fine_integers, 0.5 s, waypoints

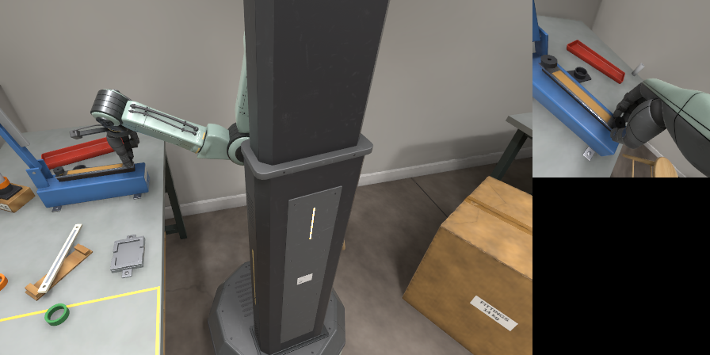R 288 404 920, 0 -1 -100, 100 3 0, 22, tips 20 34 149, 31 74 150, 8 76 150, -13 49 79. Base. Camera -605 271 1508, 72 -27 -65, -35 -94 0
28822,40363,91951,21816,22535,-117,2229,1986,3357,14874,3125,7388,15003,800,7605,14957,-1318,4878,7915,0,0,0

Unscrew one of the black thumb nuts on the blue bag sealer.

28796,40251,92042,12447,28891,-9,337,2116,5695,14247,2879,6283,14683,800,6685,14634,-1318,4878,7515,7,0,-3
